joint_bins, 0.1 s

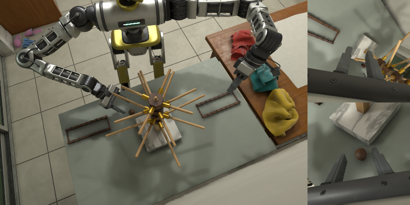R joints 62 64 -89 128 -120 29 7, 385 -91 77, 35 68 -64, 89 -46 0, 54. L joints 112 76 -92 92 113 -84 -123, 466 363 295, 33 -39 -86, 52 -68 51, 30. Torso joints 339. Base. Camera 810 37 1005, -42 2 -91, 12 99 -4

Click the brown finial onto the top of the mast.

126 123 125 124 118 124 134 124 129 127 129 127 128 127 128 69 126 128 128 128
